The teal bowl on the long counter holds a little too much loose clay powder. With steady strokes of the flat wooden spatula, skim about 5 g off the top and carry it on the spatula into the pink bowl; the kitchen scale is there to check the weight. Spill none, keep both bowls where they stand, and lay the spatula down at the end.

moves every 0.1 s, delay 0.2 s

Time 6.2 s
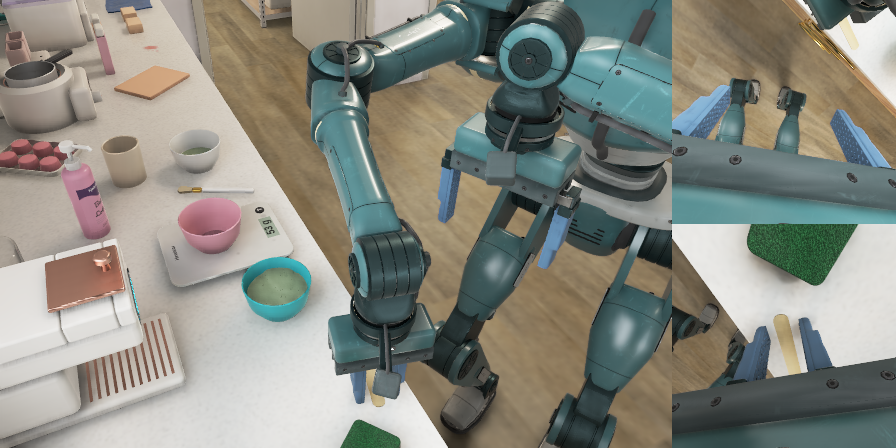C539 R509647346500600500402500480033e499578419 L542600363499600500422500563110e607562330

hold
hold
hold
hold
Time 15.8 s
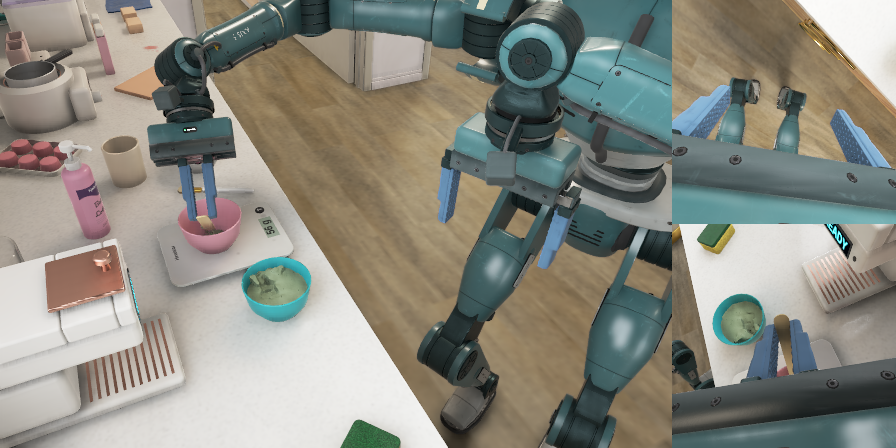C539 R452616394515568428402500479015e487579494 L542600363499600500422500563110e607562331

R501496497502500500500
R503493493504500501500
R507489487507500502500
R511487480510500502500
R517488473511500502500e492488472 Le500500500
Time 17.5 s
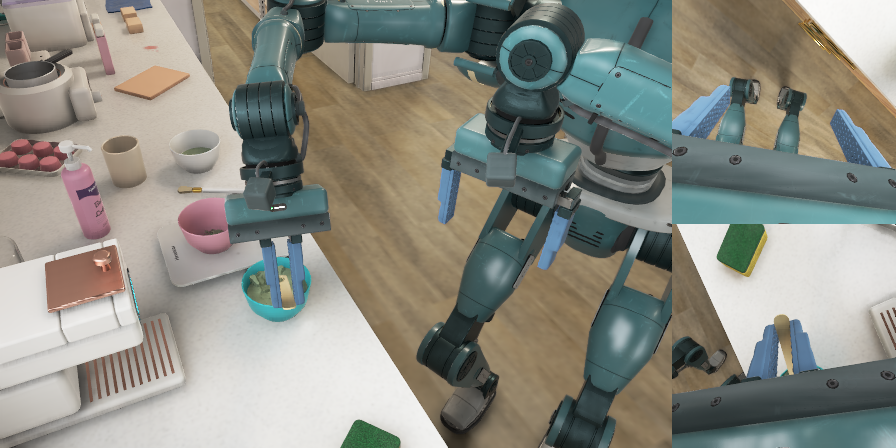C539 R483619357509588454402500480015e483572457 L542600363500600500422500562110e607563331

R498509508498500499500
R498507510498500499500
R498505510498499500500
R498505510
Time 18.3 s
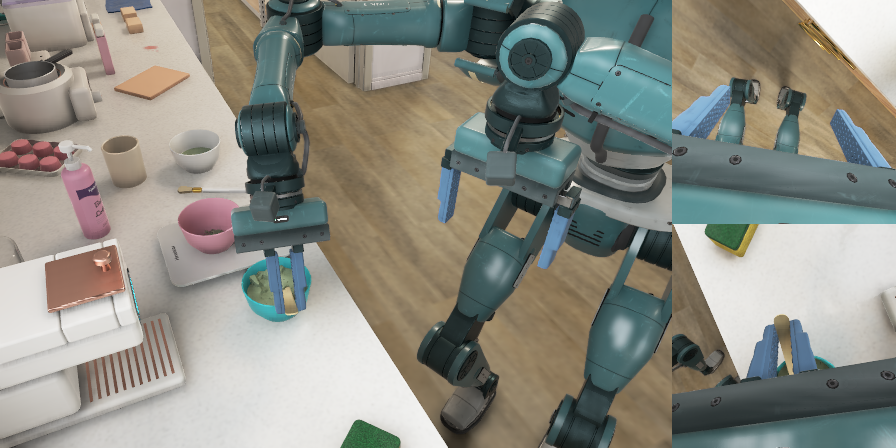C539 R483627363510587452402500479015e482576464 L542600363499600500422500562110e607562331

R500503500510500503500
R500503499511500503500
R500503498511500503500
R500503498511500502500
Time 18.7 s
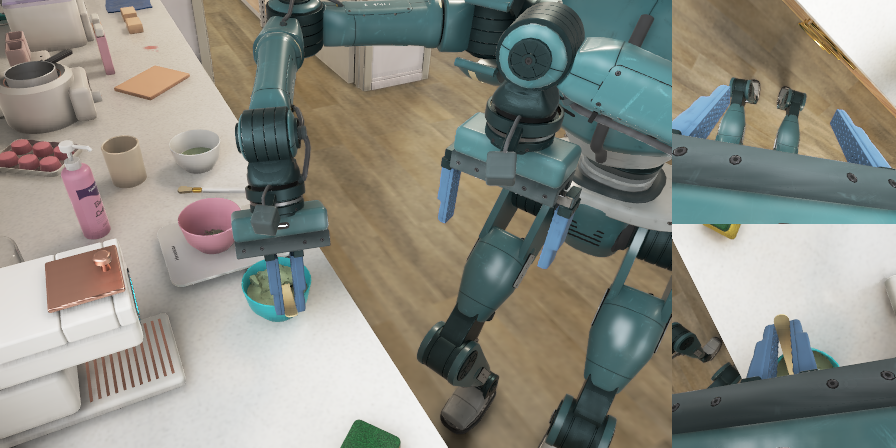C539 R482630364508592463402500479015e482574459 L542600363499600500422500562110e607562331

R500503498511500502500
R500503498511500503500
R500503498511500503500
R500503498511500503500
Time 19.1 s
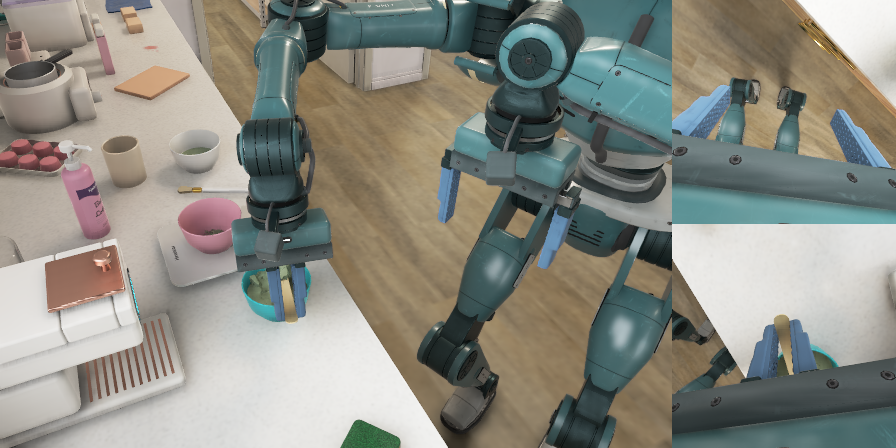C539 R482631364505598478402501479015e484572450 L542600363499600500422500562110e607562331

R501502497511500503500
R500501497511500502500
R500501497509500502500
R500501498506500502500
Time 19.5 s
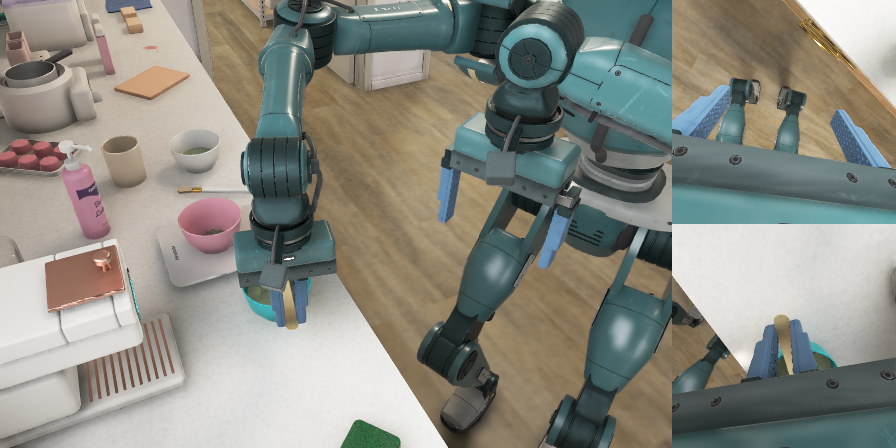C539 R483632363501600495402500479015e487571440 L542600363499600500422500562110e607562331

R501500499503500501500
R500500500
R500500500501500500500
hold
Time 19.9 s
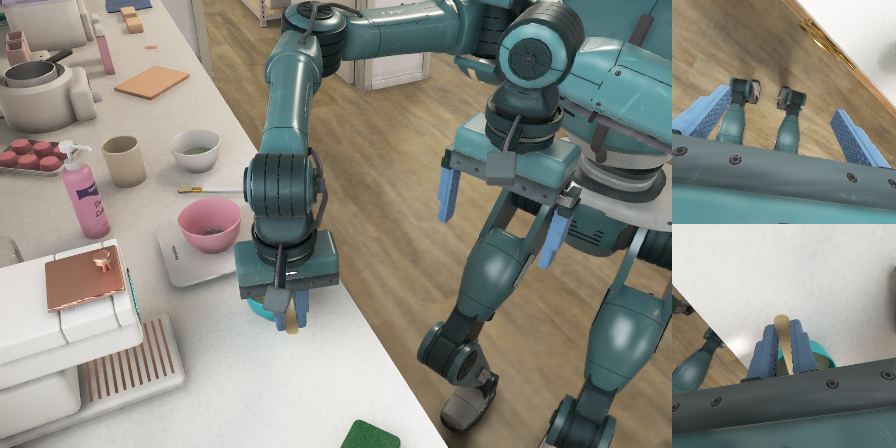C539 R483632362499600505402500479015e490570434 L542600363499600500422500563110e607562331

hold
hold
hold
hold
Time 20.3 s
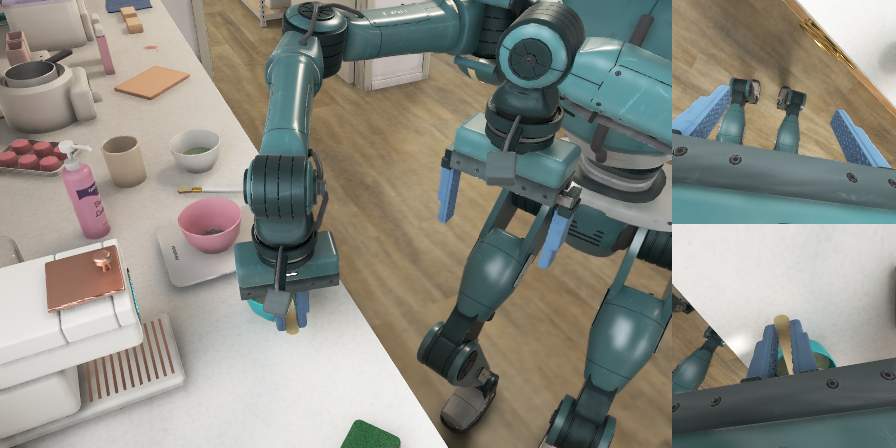C539 R483632362499600506402500479015e490570433 L542600363499600500422500563110e607562331

R499499501
R498497502
R495495504
R493493506
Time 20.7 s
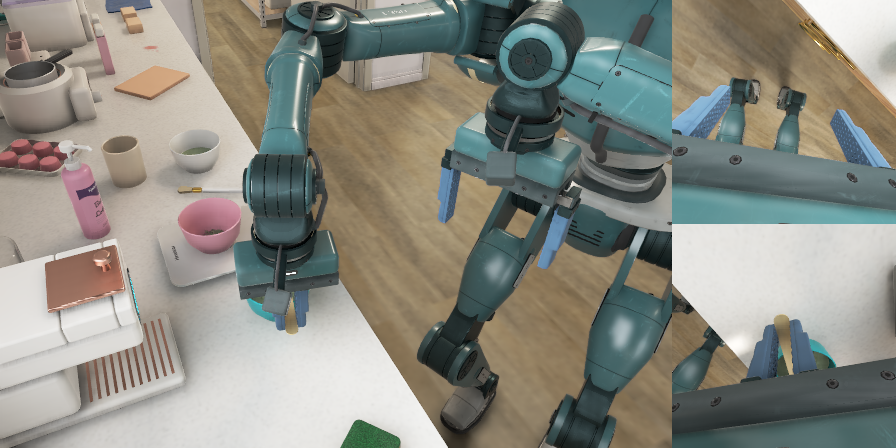C539 R483632362499600505402500479015e490570433 L542600363499600500422500562110e607562331

R489493509
R485493512
R481493516
R478494518
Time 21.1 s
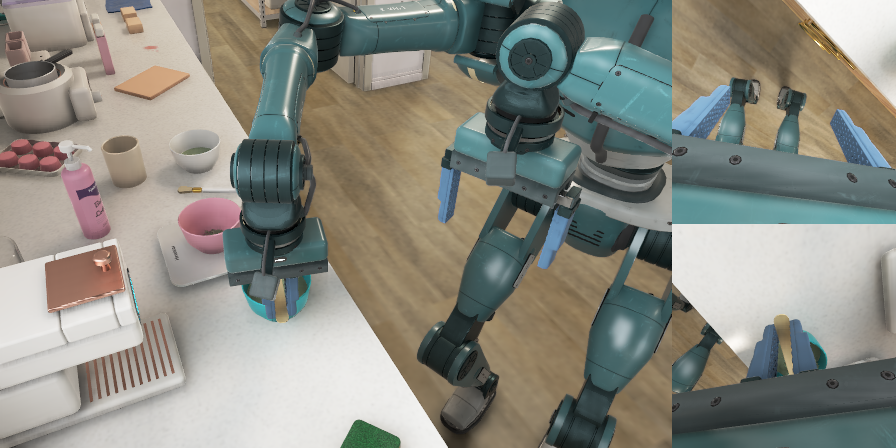C539 R479629365499600505402500479015e489569436 L542600363499600500422500562110e607562331

R475496520
R473499522
R472500523
R473500522499500500500
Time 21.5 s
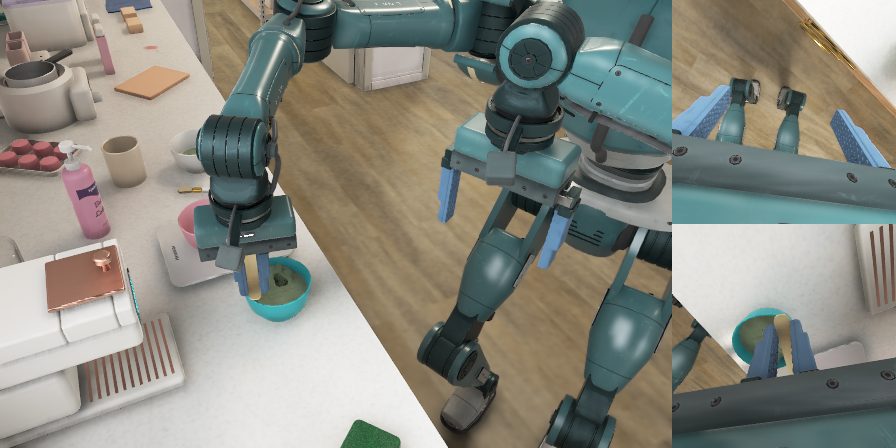C539 R469627373499600505402500479015e486569442 L542600363499600500422500562110e607562331

R476499520498500500500
R479497517496500499500
R483496514493500499500
R487495511490500498500
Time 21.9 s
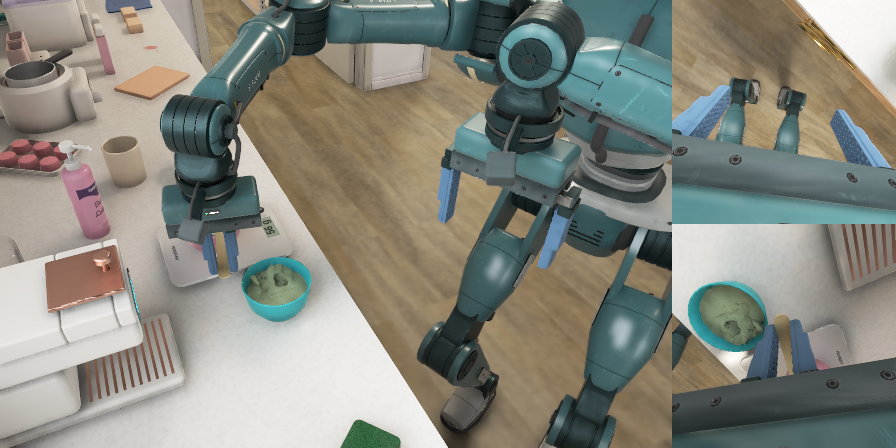C539 R458627382499600503402500479015e484569450 L542600363499600500422500562110e607562331

R492494508487500497500
R496492505485500496500
R498491504483500496500
R499491504482500496500e500503533
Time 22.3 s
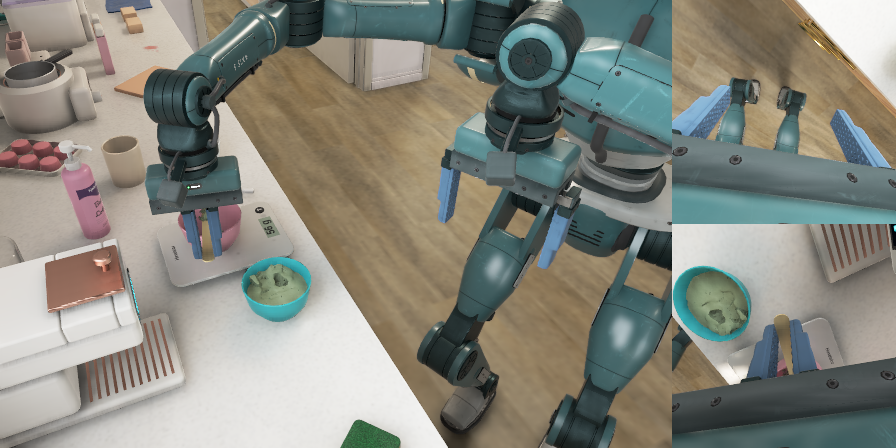C539 R453625386503599487402500479015e482570460 L542600363499600500422500563110e607562331

R499491505481500496500
R499491505481500495500
R499491506481500495500
R499491507482500496500
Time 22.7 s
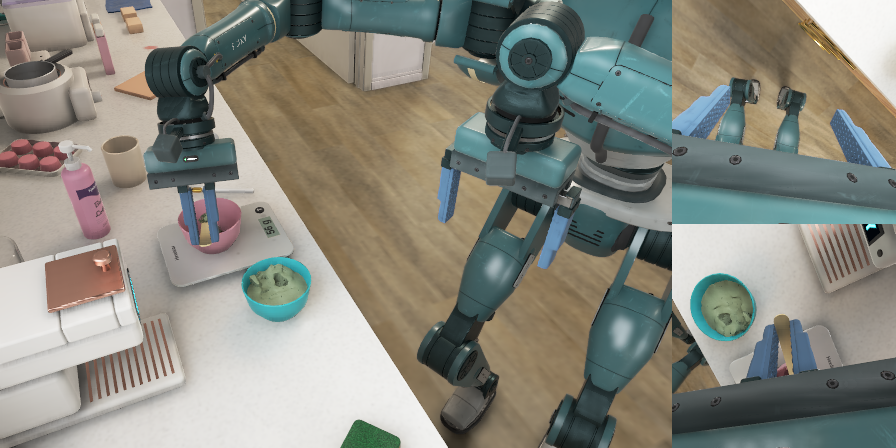C539 R453621388508592461402500479015e482572475 L542600363499600500422500562110e607562331

R499493507483500496500
R499494507485500496500
R499495506487500497500
R499496505490500498500
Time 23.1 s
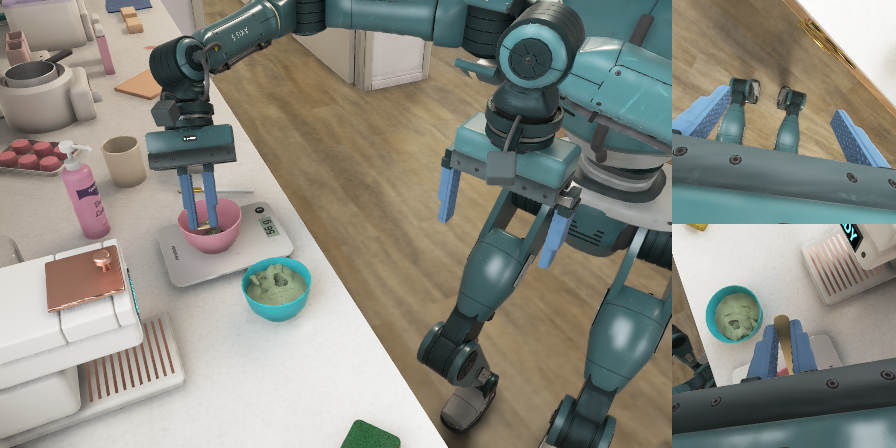C539 R452617391513578439402500479015e484576487 L542600363499600500422500562110e607562331

R499498504493500498500
R499499503496500499500
hold
R500500500499500500500
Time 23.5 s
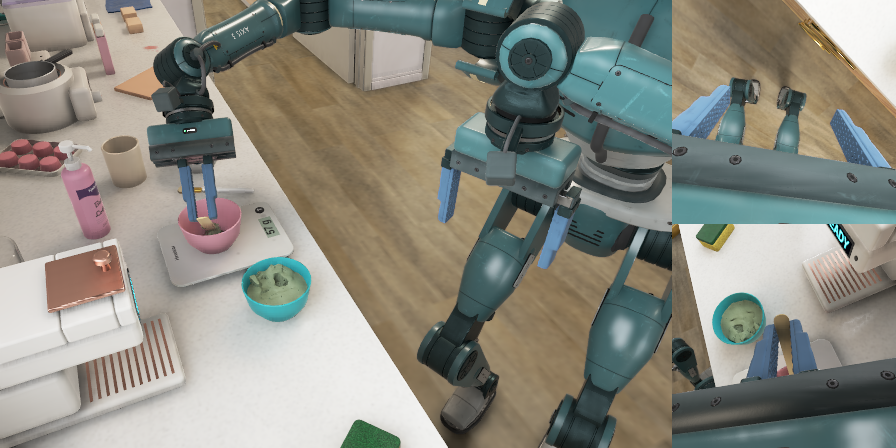C539 R452616393515569429402500479015e486577493 L542600363499600500422500562110e607562331

hold
hold
hold
hold
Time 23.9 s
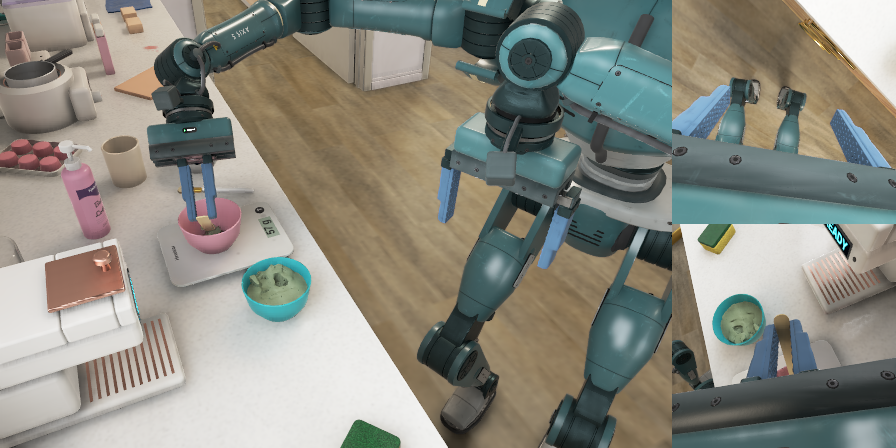C539 R452616393515568428402500479015e487578494 L542600363499600500422500562110e607562331

hold
hold
R502496497502500500500
R503493493504500501500
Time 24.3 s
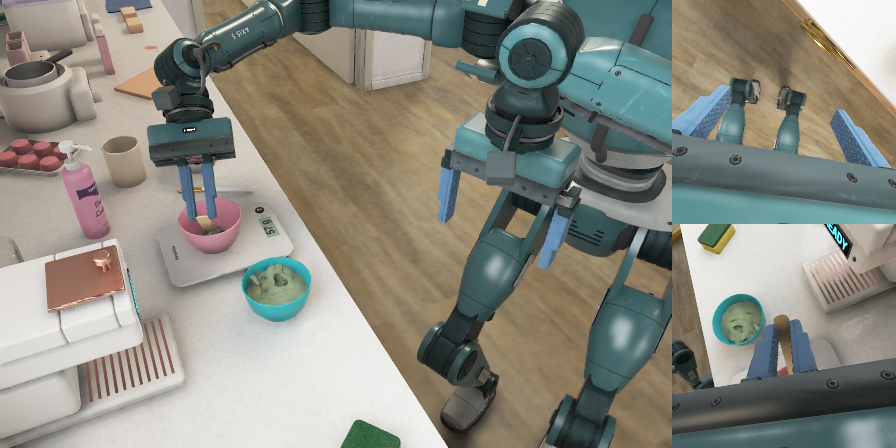C539 R452616393515568428402500479015e487578494 L542600363499600500422500563110e607562331

R506488487507500502500
R510486480510500502500
R516488473511500503500
R521493467510500503500
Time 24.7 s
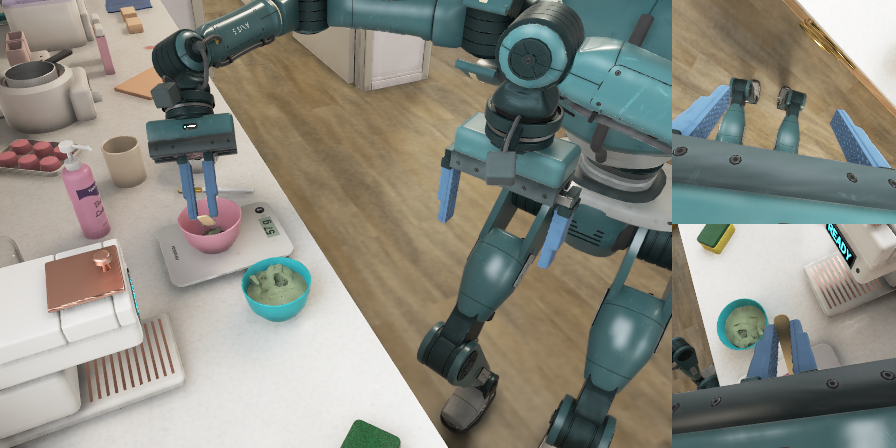C539 R454612390514573433402500479015e485576491 L542600363499600500422500562110e607562331

R527499463509500502500e494489464
R530504460508500501500
R531507459506500502500
R530509460506500502500
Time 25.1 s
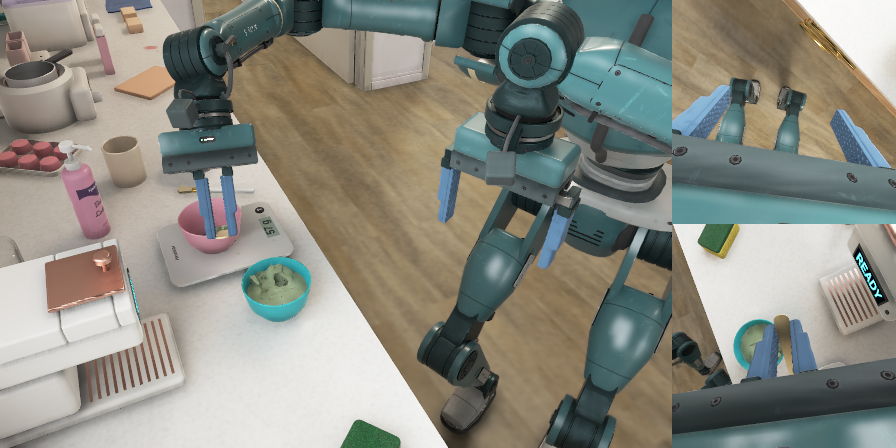C539 R463610375512583445402500479015e482572477 L542600363499600500422500563110e607562331

R528511465505500501500
R524514472504500501500
R517518482503500501500
R511520491
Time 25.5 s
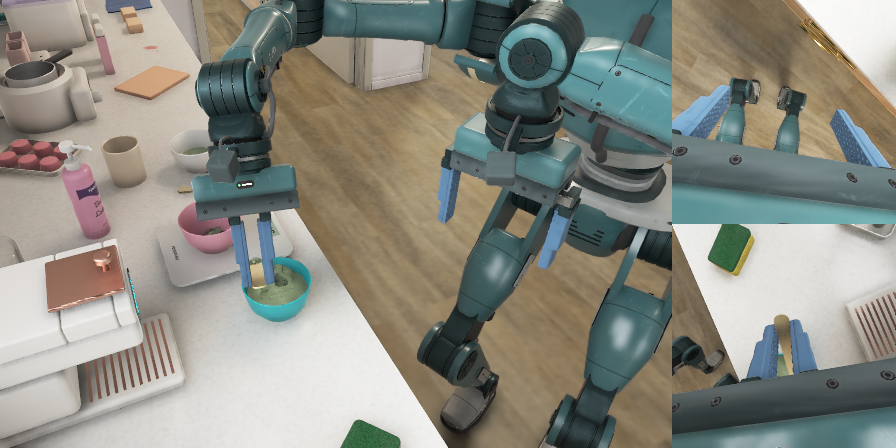C539 R476614359510587452402500479015e482570461 L542600363499600500422500563110e607562331

R505520498
R501517503
R499513507499500499500
R499509508
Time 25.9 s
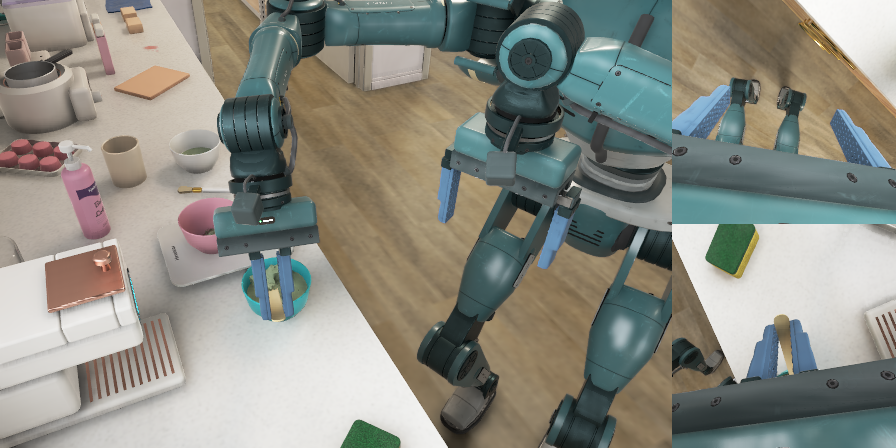C539 R480622356510588454402500479015e483573455 L542600363499600500422500563110e607562331

R499507509498500500500e499499512
R498506509e499499512
R497505510
R498505509502500499500
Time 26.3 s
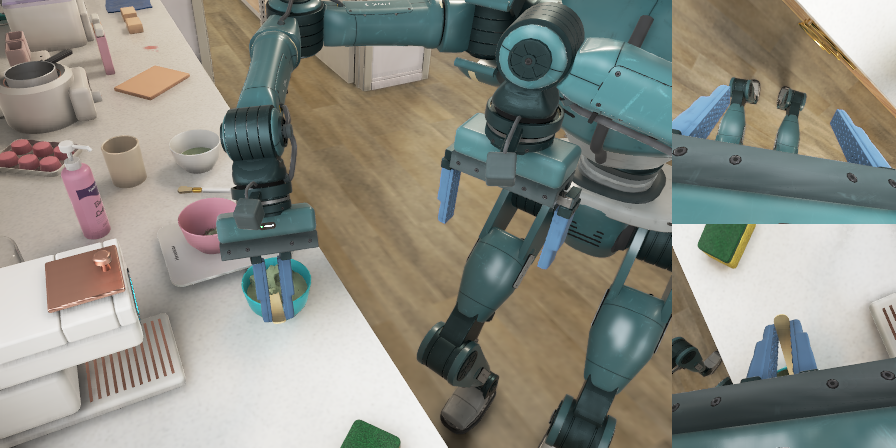C539 R479626359510587452402499479015e482574459 L542600363499600500422500562110e607562331

R498506508505500500500
R499505506507500502500
R499505504508500502500
R499505502510500502500
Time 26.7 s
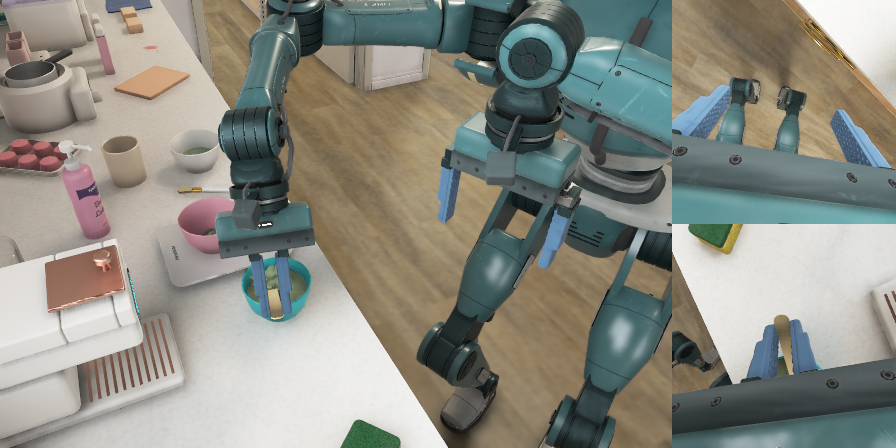C539 R478629363510589456402500479015e482574461 L542600363499600500422500562110e607563331

R500504501511500503500
R500503499511500503500
R500503499511500503500
R500503499511500502500
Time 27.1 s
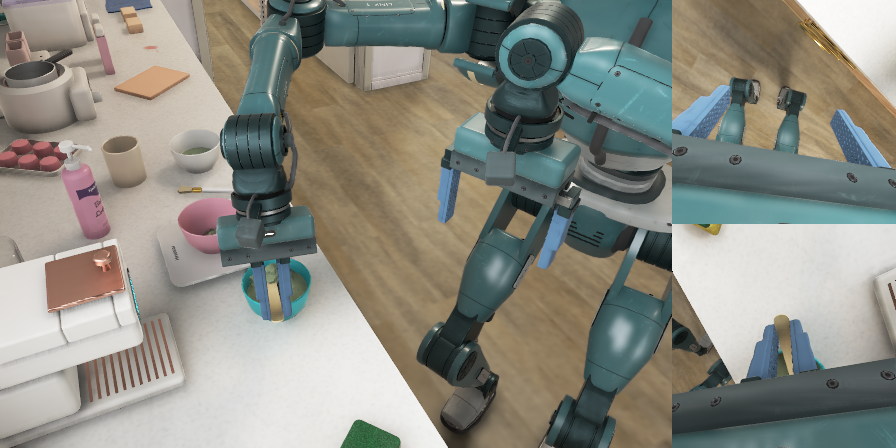C539 R478630363506595469402500479015e483573456 L542600363499600500422500563110e607563331

R500503498511500502500
R500503498511500503500
R501502498511500503500
R500501497511500503500
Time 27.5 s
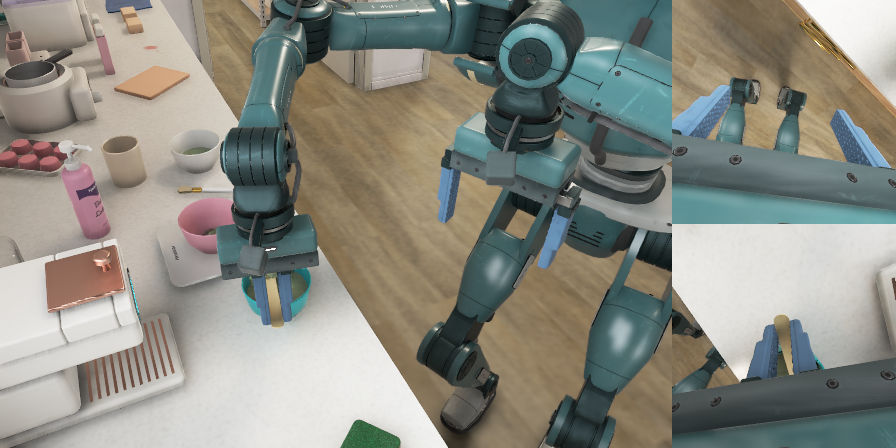C539 R478632363504599485402501479015e485571446 L542600363499600500422500563110e607563331

R500501497510500502500
R500501498508500502500
R500501499506500502500
R500500499504500501500
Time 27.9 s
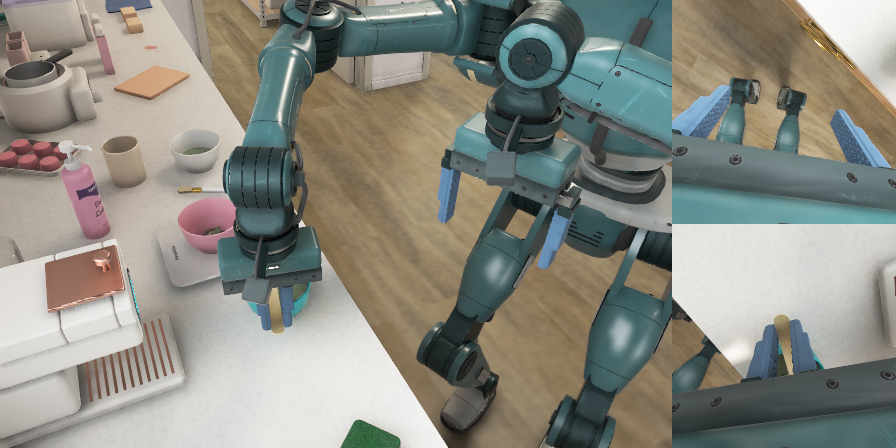C539 R478632362500600500402500479015e489570436 L542600363499600500422500563110e607563331

hold
hold
hold
hold
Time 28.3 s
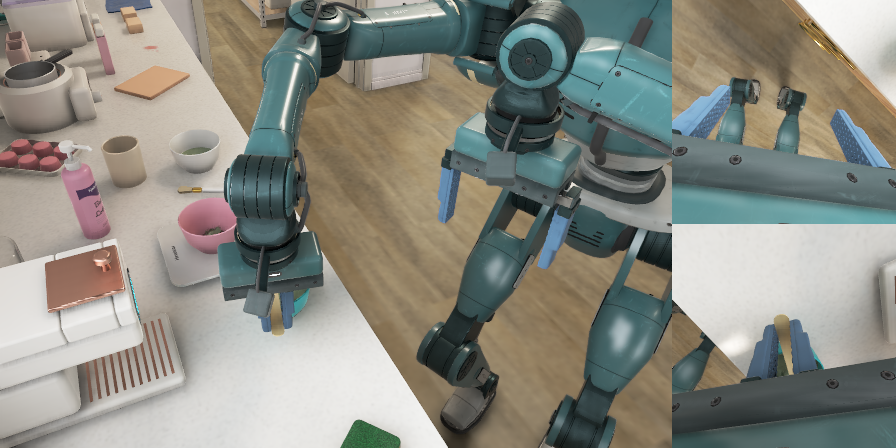C539 R479632361499600505402500479015e490569432 L542600363499600500422500563110e607563331

hold
hold
hold
hold
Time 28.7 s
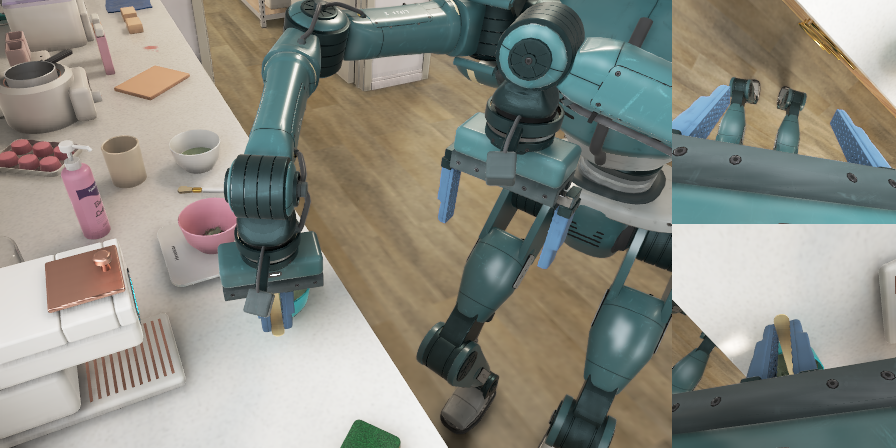C539 R479632361499600505402500479015e490569432 L542600363499600500422500563110e607563331

hold
hold
R499499501
R498497502
R496495504
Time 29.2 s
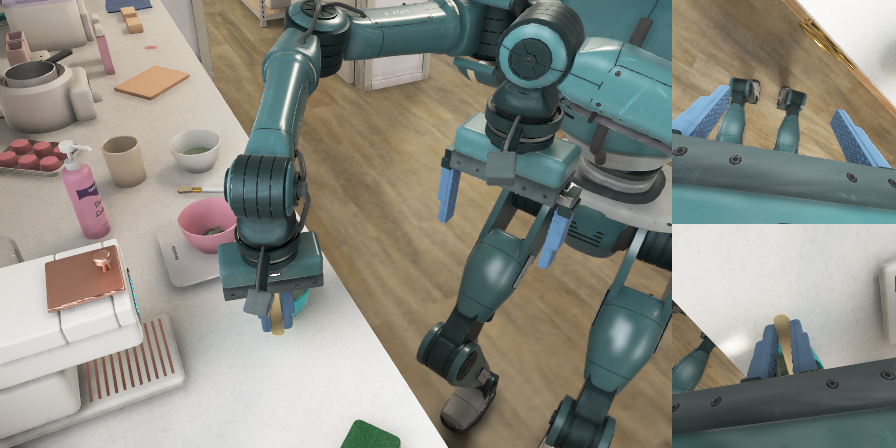C539 R479632361499600505402500479015e490570432 L542600363499600500422500562110e607563331

R493493506
R489492510
R486492513
R483493517
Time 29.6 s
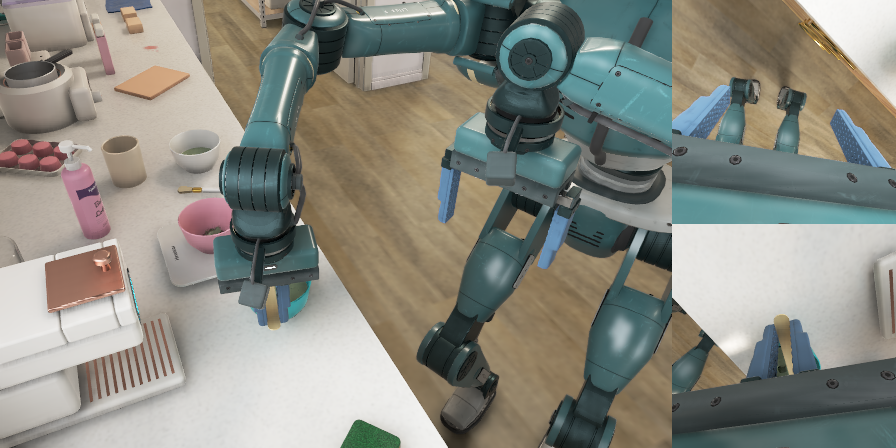C539 R477631363499600505402500479015e490569434 L542600363499600500422500562110e607563331

R480495520
R477497523
R475498524
R476499524
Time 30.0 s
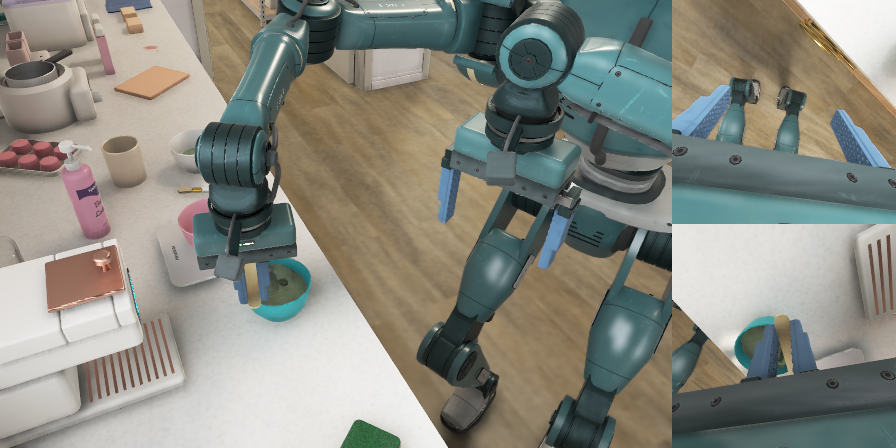C539 R470628370499600505402500479015e487568440 L542600363499600500422500563110e607563331

R477499523499500500500
R480498520496500499500
R483496517494500499500
R488494513491500498500
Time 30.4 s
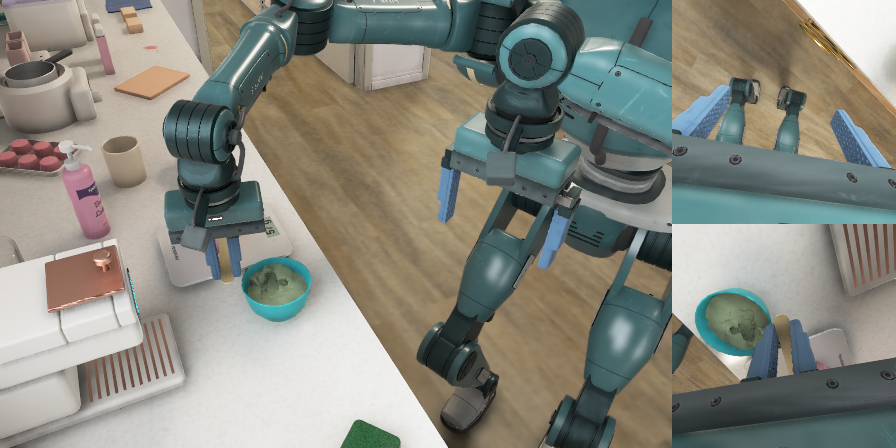C539 R460627380499600504402500479015e485568448 L542600363499600500422500563110e607563331

R492492509488500497500e496498528
R495491506485500497500
R498490504483500496500
R499491504482500496500
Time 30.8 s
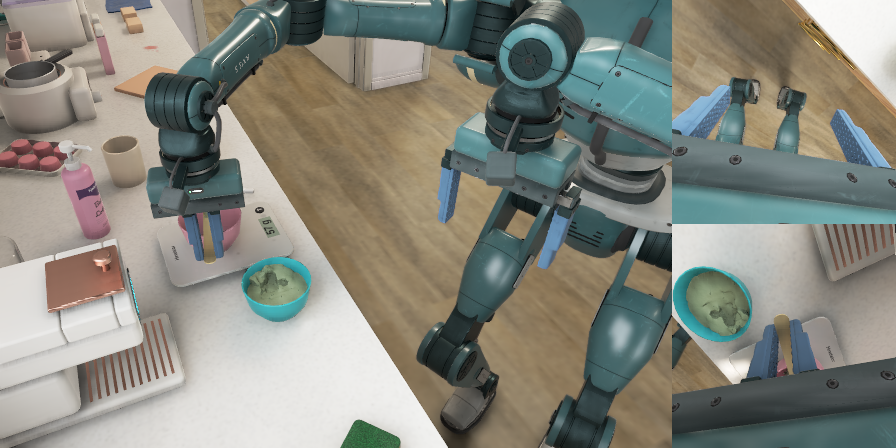C539 R454625386502600491402500479015e483568459 L542600363499600500422500563110e607562331

R499490505482500496500
R499490506481500496500
R499490506481500495500
R499491508482500495500
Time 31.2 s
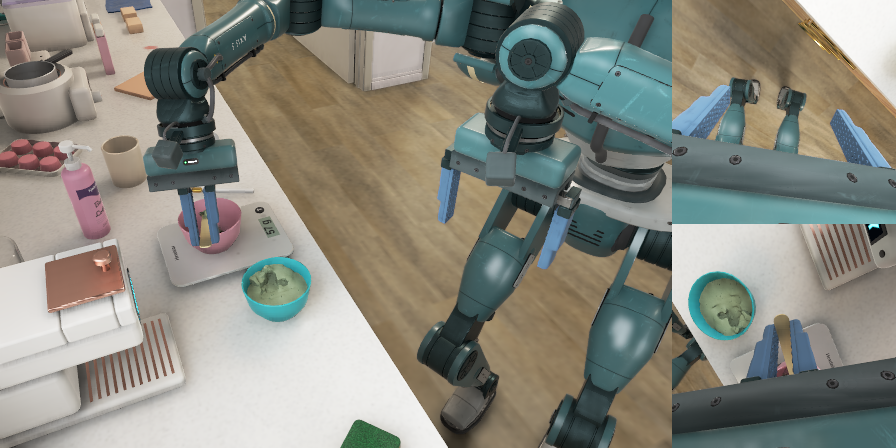C539 R453621388507594466402500479015e482570474 L542600363499600500422500563110e607562331

R498491508482500496500
R498491509481500496500
R498492510481500496500
R498493510483500496500
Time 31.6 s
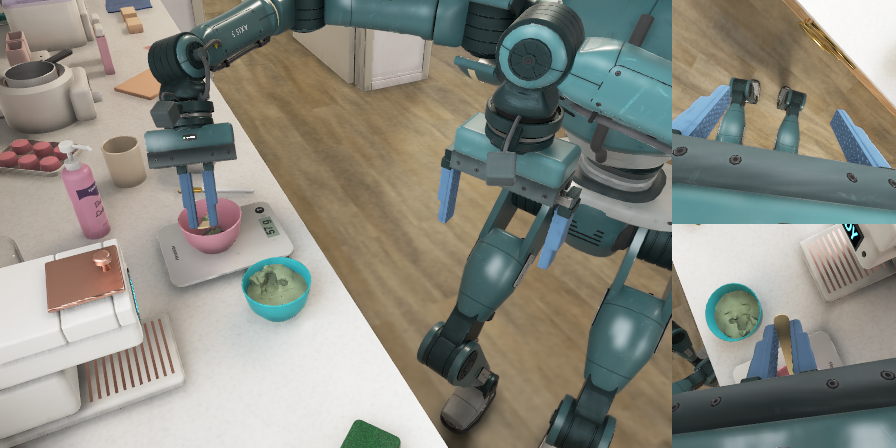C539 R452616391512581442402500479015e484574487 L542600363499600500422500562110e607562331

R498495509485500496500
R498496508487500497500
R498497507490500498500
R499498505493500498500
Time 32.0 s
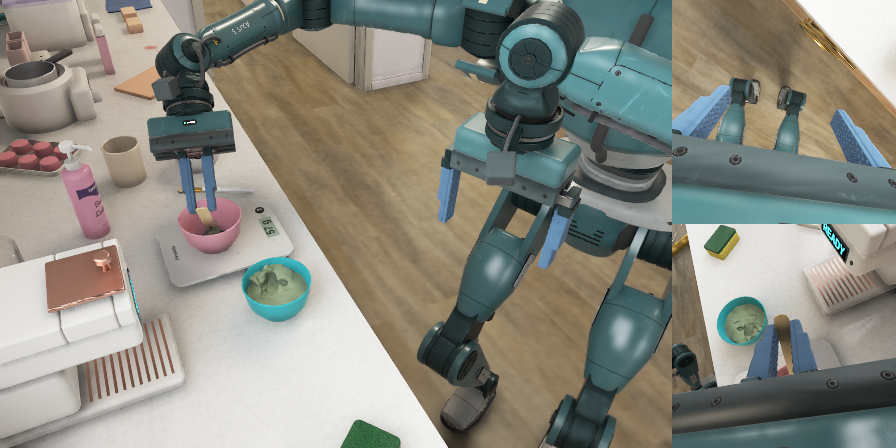C539 R452613395516563424402500479015e488577497 L542600363499600500422500562110e607562331

R499499503496500499500
hold
hold
hold
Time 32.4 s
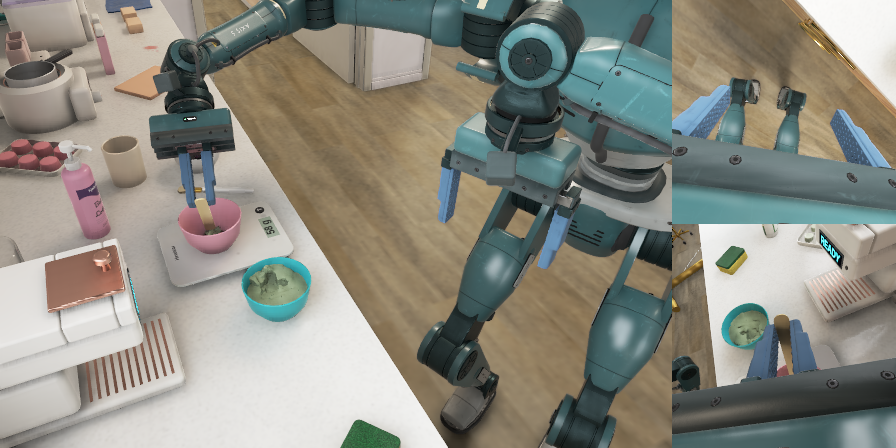C539 R451612398517553417402500479015e489578500 L542600363499600500422500562110e607562331

R501499498502500500500
R503498495504500501500
R505497489509500502500
R507496485513500503500
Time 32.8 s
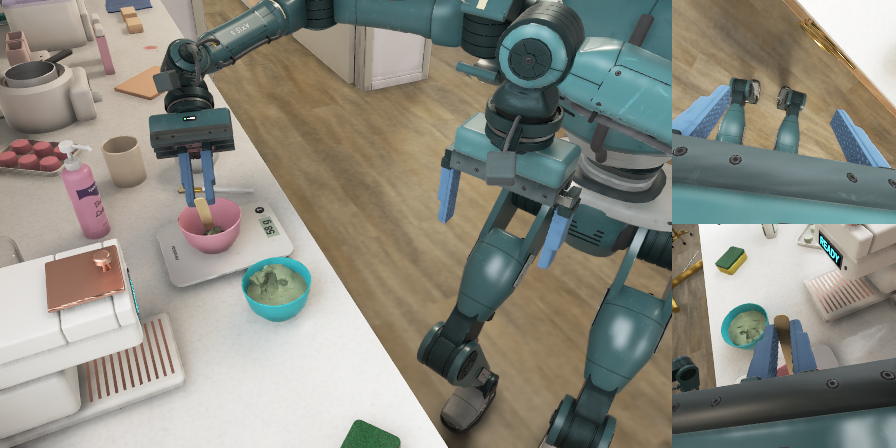C539 R451612398517554418402500479015e489578500 L542600363499600500422500562110e607562331

R509494480516500503500
R512495478518500504500
R518498476518500504500
R525503474517500504500e492485466
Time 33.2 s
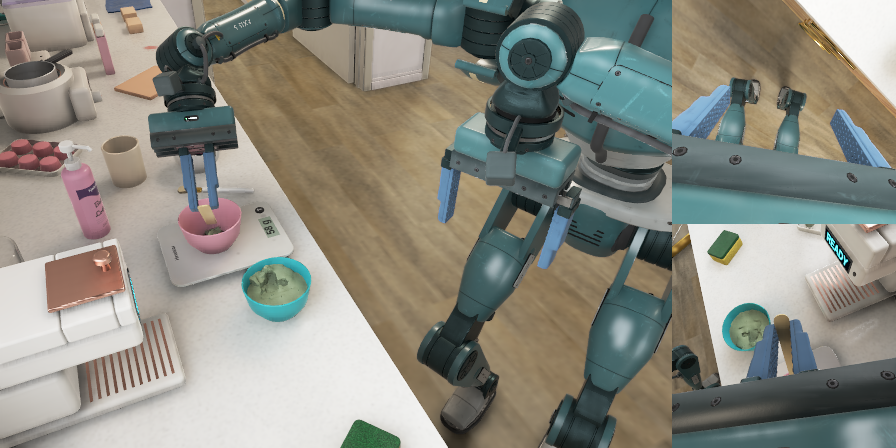C539 R454610391515568428402500479015e486576494 L542600363499600500422500562110e607562331

R533509471515500503500
R538512470514500503500
R541514469514500503500
R542514469513500503500
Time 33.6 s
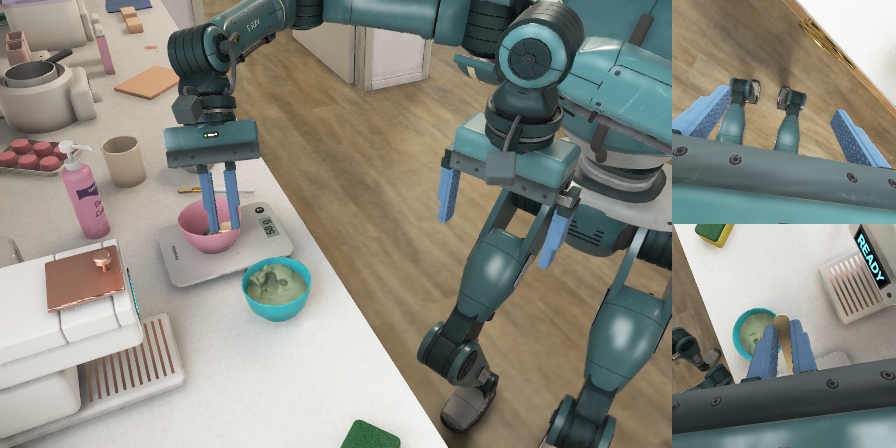C539 R464611380511584447402500479015e483571479 L542600363499600500422500563110e607562331

R542515469513500503500
R542514469513500503500
R542514468513500503500e511490445
R542514469513500503500
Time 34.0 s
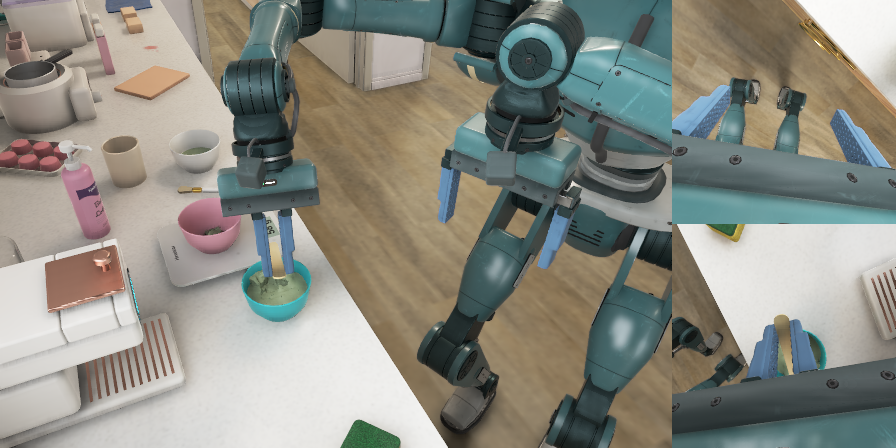C539 R481618367507593465402500479015e482567461 L542600363499600500422500562110e607562331

R540514470513500503500
R537517473512500503500
R530523478511500502500
R521529484509500502500
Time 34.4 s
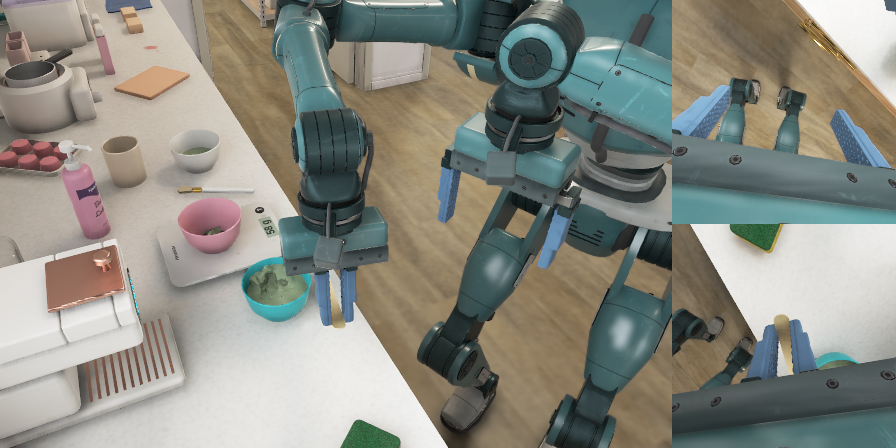C539 R499623353503599484402500479015e489565436 L542600363499600500422500562110e607562331

R512534491506500501500
R505535496503500501500
R501530499502500500500
R500524500
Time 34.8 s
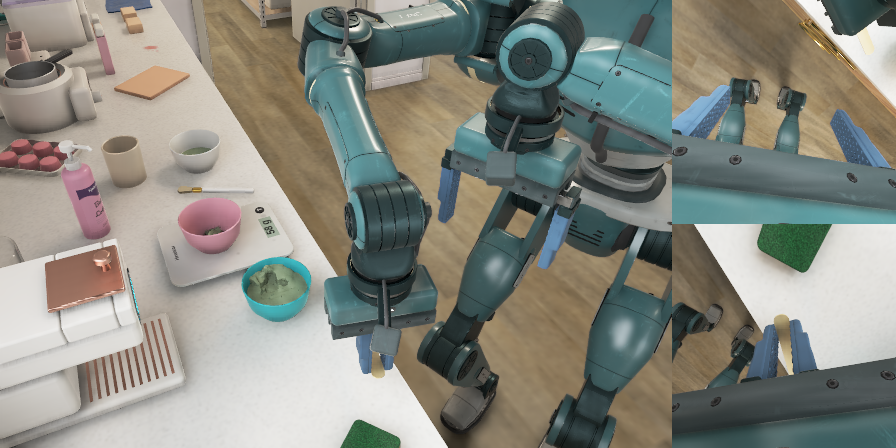C539 R509635346501600498402500480015e498569421 L542600363499600500422500563110e607562331

R500516500
R500510500
R500506500
R500503500
